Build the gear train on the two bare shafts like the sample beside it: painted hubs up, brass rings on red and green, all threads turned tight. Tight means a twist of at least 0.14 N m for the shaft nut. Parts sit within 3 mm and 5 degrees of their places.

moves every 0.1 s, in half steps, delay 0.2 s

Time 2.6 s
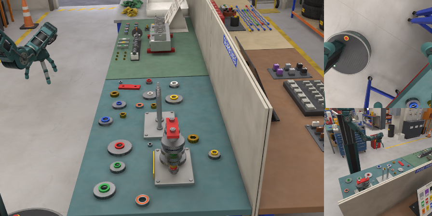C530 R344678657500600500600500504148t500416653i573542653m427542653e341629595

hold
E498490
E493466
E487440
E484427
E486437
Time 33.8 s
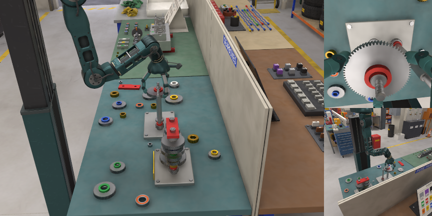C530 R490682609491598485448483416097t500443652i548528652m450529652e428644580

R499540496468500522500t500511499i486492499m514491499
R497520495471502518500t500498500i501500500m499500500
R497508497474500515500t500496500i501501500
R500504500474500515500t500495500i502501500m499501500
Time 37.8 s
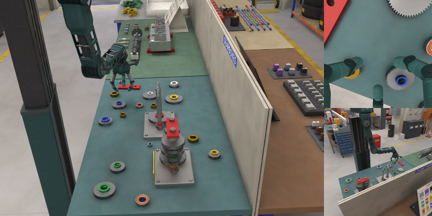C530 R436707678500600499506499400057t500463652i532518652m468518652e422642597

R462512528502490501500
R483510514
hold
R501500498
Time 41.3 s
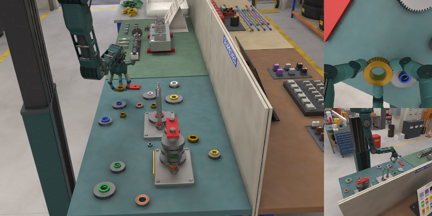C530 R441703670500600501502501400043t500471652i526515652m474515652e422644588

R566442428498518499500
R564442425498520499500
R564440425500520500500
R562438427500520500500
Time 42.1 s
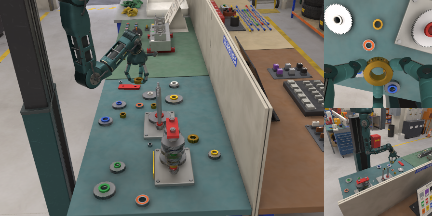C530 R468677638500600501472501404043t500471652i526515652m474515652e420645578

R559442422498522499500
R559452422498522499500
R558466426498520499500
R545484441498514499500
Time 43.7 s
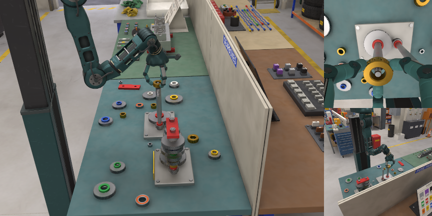C530 R490672609500600500447500415043t500471652i526515652m474515652e424645577

R502530501488500507500
R503524503480500511500
R503520505474500515500
R505518504471500518500
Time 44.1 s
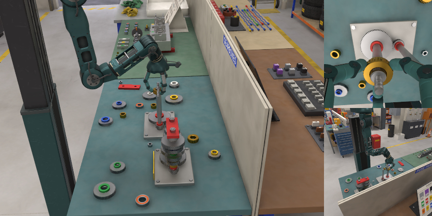C530 R490680609496600493448492415043t500471652i526515652m474515652e425644578

R505520504471500518500
R503520503471500518500
R501522502471500518500
R501522502471500518500
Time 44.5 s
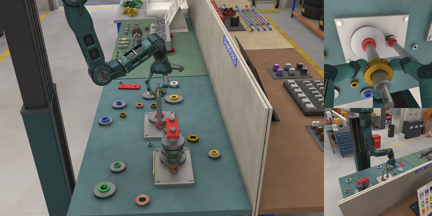C530 R490684609483595473450468419043t500471652i526515652m474515652e435642584

R502522501472500517500
R501526502480500511500
R501536502488500507500
R502554501t500504498m511494496
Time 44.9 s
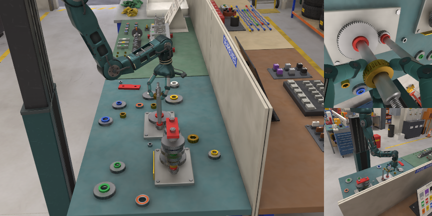C530 R490689609471583453456445429042t500473652i526515652m474515652e442640590

R502570501t500503498i492496497m508495497
R502564501t500501500i498499499m503498499
R502546501t500498501i501500500m499500500
R502524501t500497501i501501500m499501500
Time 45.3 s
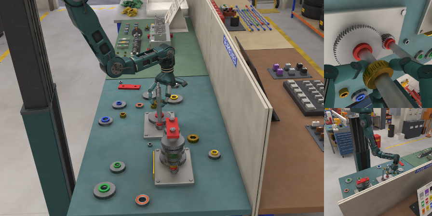C530 R490701609469581451457442431041t500474651i526515652m474515652e444639591

R501506502t500497500i502501500m499501500
R501500502t500495501i502501500m498501500
R501502502t500490501i505503500m496503500
R503504503t500486502i505503500m494504500
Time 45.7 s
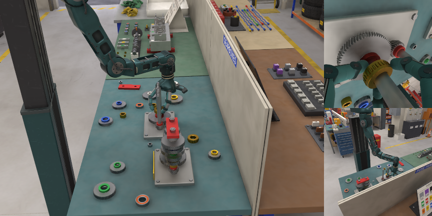C530 R490705609470582451457443431045t500473651i528516652m471517653e444639592

Rt500483502m496502500
R501504502t500482503
Rt500495501i501501500
Rt500495501
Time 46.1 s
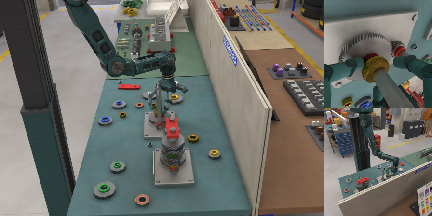C530 R491706610470582451457443430060t500462652i533519652m466520653e444639592

hold
Rt500495501
hold
R499500502t500499501i498499500m503498500
R507484512t500506501i493496500m505497500
R514468523502498501500t500509501i496498501
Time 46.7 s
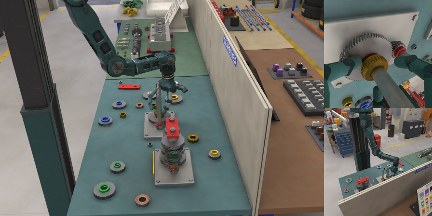C530 R491705610470582451457443430060t500461652i533519652m467519653e444639592

R517466534512490495500t500505500i496498500m505497500
R514474542524484490500t500504500i496498500m505497500
R504488543533476487500t500504499i495497499m504498499
R491500537540470485500t500502500i498499500m502499500
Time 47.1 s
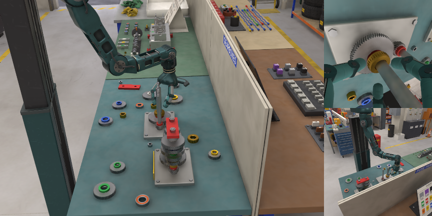C530 R494700617476587457460451423047t500468653i528516653m473516653e445638593

R468506524540464487500t500503499i497498499m503498499
R448506513536460492500t500499500i500500501m500500501
R432508511530452497500
R426508511524448497500t500499500i501500500m499501500
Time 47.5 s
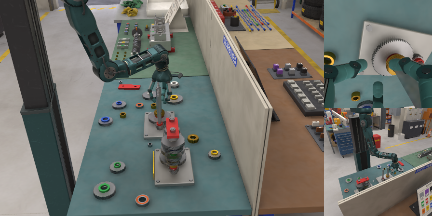C530 R488700624493598480480479404040t500472652i525514652m476514652e432643584

R422510510519444499500
R423512506515442500500
R424512504510442501500
R422512501508442502500
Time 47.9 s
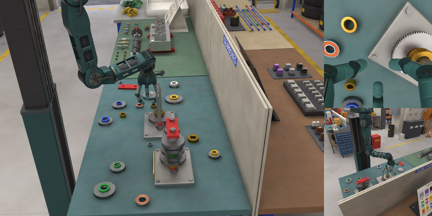C530 R472702627500600494521494402042t500471652i525515652m475515652e420645577

R424512502505440504500
R425512500503440503500
R429510499502444501500
R437510500501450502500
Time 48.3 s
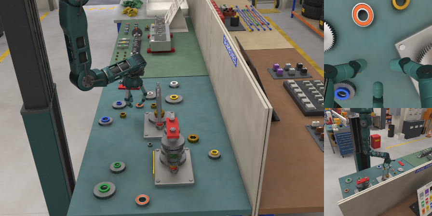C530 R455705627501600499562499422042t500471652i525515652m475515652e414645573

R454516499501462502500
R471520500501476502500
R485514500
hold
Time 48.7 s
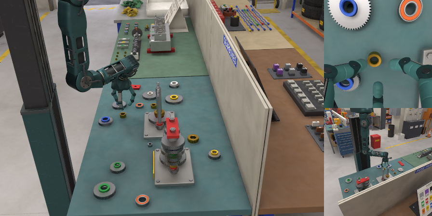C530 R444709627500600500583500444042t500471652i525515652m475515652e412644570

R500500500500500500500
hold
R501502498
R501514498
R500528500
R500536500
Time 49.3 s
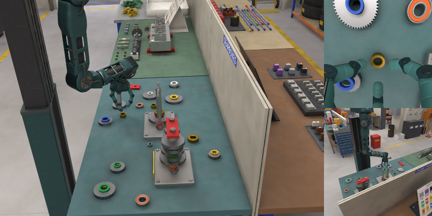C530 R443709627500600500583500444042t500471652i525515652m475515652e412644570

R500540500
R500534500
R500524500
R500512500
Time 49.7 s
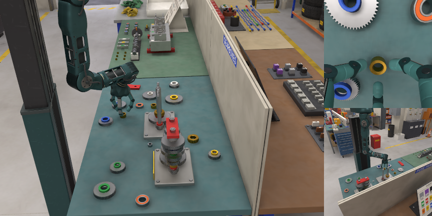C530 R443717627500600500583500444042t500471652i525515652m475515652e413645571

R500504500
hold
Rt500502500i498499500m502499500
Rt500508500i493496500m507496500
Rt500511500i490494500m510494500
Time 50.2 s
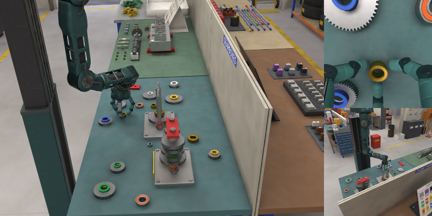C530 R443720627500600500583500444042t500471652i525515652m475515652e414645572

Rt500511500i490494500m510494500
Rt500501499i497499498m503498498
Rt500504497i494496496m507496496
Rt500507495i490494493m510494493
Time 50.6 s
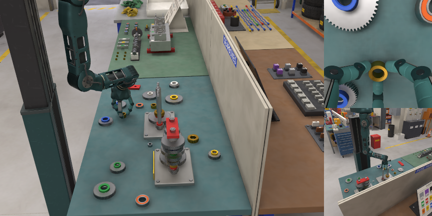C530 R443720627500600500583500444028t500478654i519511654m480511654e413645571

Ri491495495m510494495
Rt500507497
Rm509495496
hold
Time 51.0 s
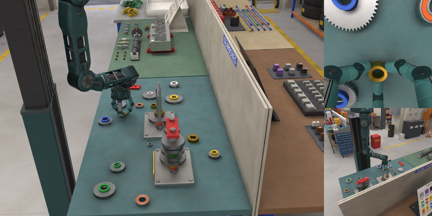C530 R443720627500600500583500444027t500478651i519511651m481511652e413645571

R502496499
R505476497500504500500
R512452495500512500500
R528438483500528500500
R544432472500546500500
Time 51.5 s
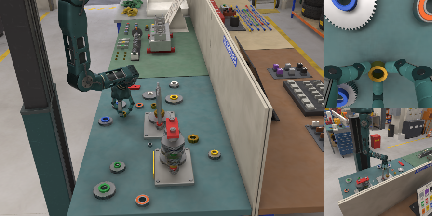C530 R444716626500600500582500442027t500478651i519511651m481511652e412644571

R553426464500556500500
R560422462500560500500
R560422462498562499500
R560422462498562499500
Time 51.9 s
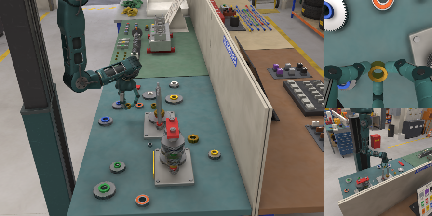C530 R454700620500600501557501418027t500478651i519511651m481511652e408644570

R560422460498564499500
R559424457498562499500
R559424457498562499500
R556424459500562500500
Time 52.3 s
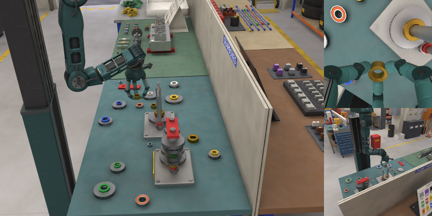C530 R469681610500600500506500400027t500478651i519511651m481511652e411644573

R555428456500562500500
R554434454498562499500
R551448451498560501500
R548464452498554499500
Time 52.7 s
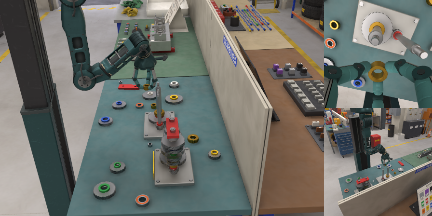C530 R480667602500600501465501406027t500478651i519511651m481511652e420645576

R537486459498542499500
R526500470500528500500
R513504485500514500500
hold
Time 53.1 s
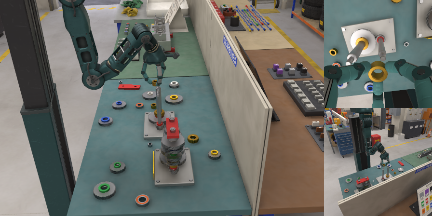C530 R489661592499600500434500425027t500478651i519511651m481511652e426644576

hold
hold
Rm509494496
R500510500
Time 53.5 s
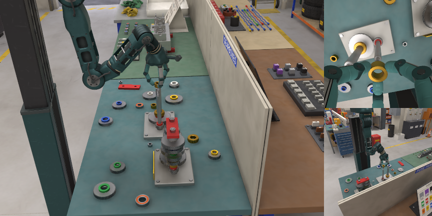C530 R490661591500600500431500428027t500478651i519511651m481511652e426644576

R500526500m509494496
R500538500m509493496
R500544500499500498500i492494497m509493496
R500546500i492494496m509493495
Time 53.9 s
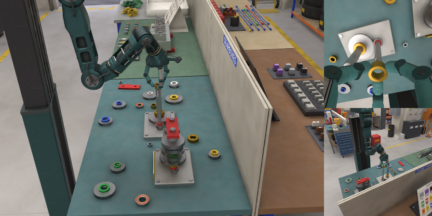C530 R490665591499600500431500428027t500478651i519511651m481511652e423645576

R500546500i492494496m509493495
R500544500504500501500i492494496m509493495
R502536499510500503500m509493496
R503528497519500506500m509493496
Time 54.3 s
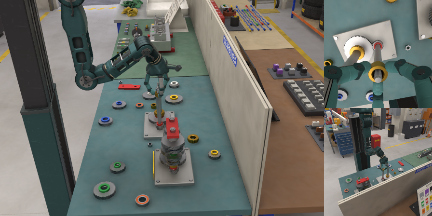C530 R490677591500600501431500428027t500478651i519511652m481511652e417645576

R504522495527500506500m509493496
R504520495531500507500i492494496m509493495
R502520494533500510500i493495497m510493495
R501522496534500510500i494495498m510492495
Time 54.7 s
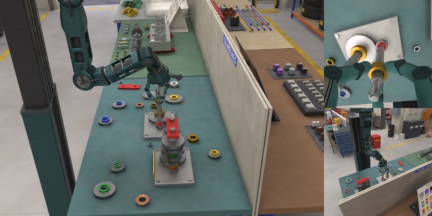C530 R490681591496599516431508428027t500478651i518510651m480511652e418645576

R503522497533500510500i494496498m510492495
R503522497533500510500i494496498m510492495
R503520497531500509500i494496498m510492495
R502534499521500506500i495496499m510492495
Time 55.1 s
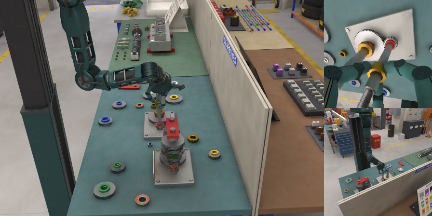C530 R490685590489591540430521432027t500478652i518510650m480512652e422645574

R501560502510500503500i496497499m510491494
R501578502i496497500m511491495
R499588502i496497500m511491494
R499582504499500502500t500504499i498498500m506495498
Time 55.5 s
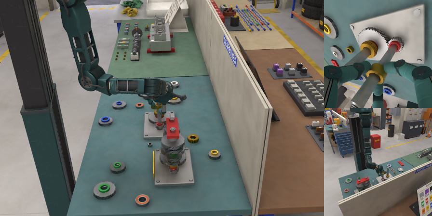C530 R490693590486585551429527435028t500478652i517510650m479512652e425644573

R499562504t500501500i499500500m501500500
R499538504t500499500i501500500m499500500
Rt500498500m499501500
R499504504500498500500t500498500i502501500m499501500
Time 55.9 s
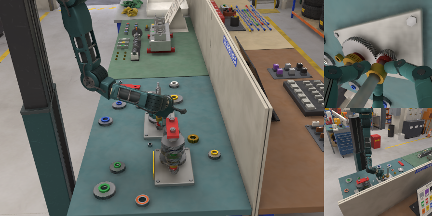C530 R491708590486584552428527436030t500477652i518511650m477513653e428644572

R499498502t500497500i502501500m498501500
Ri502501500
R500496500
hold
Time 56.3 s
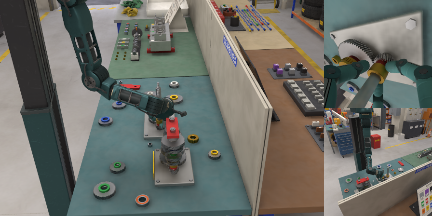C530 R490709590485584551429527435035t500474652i521512650m476514653e428644572

hold
Rt500499500
Rt500498500i502501501
hold
Ri502501501
Ri502501501
R502488492
R506468481i502501501
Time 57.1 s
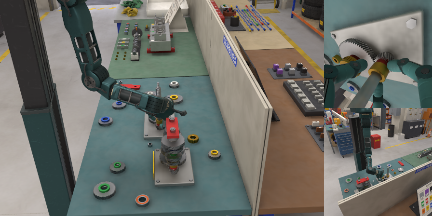C530 R490708590485584551429527435040t500471652i523513651m475514653e428644572

R508448475493496496500
R506434475481492492500
R507428492471486491500
R510430516462482493500
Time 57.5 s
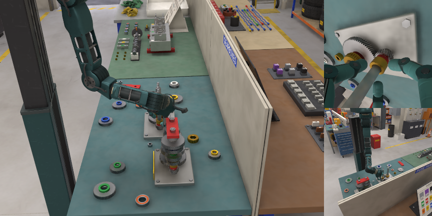C530 R492700586486587548431526433041t500471652i525514652m475514653e427644572

R521434542461480499500t500494500i505503500m495503499
R535440563464484502500t500489500i510506500m490506499
R552456564471490500500t500485500i513508500m486508499
R565478549480494496500t500483500i515509500m485508499
